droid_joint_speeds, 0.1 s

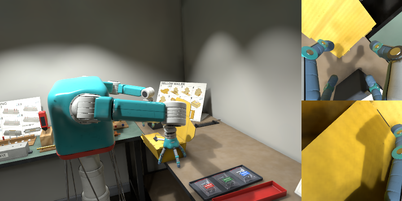R joints 78 33 -95 95 78 -65 78, 415 -98 834, 2 0 -100, 100 5 2, 126, tips 0 -73 123, 81 0 118, 0 73 123, -73 0 123. L joints 50 62 -56 108 75 -87 56, 419 300 898, -1 0 -100, -100 -4 1, 80, tips 0 47 123, 47 0 123, 0 -46 123, -46 0 123. Torso joints 491. Base. Camera 27 -1158 1461, 26 93 -26, 95 -29 -8

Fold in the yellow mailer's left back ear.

[0.00, 0.00, 0.00, 0.00, 0.00, 0.00, 0.00, 0.07, 0.000, 0.000, 0.000, 0.000, 0.000, 0.000, 0.000, 0.000, 0.000, 0.000, 0.000, 0.000, -0.02, 0.02, 0.00, -0.03, -0.01, 0.03, -0.04, 0.36, 0.000, 0.000, 0.000, 0.000, 0.000, 0.000, 0.000, 0.000, 0.000, 0.000, 0.000, 0.000, 0.000, 0.000, 0.000, 0.00]
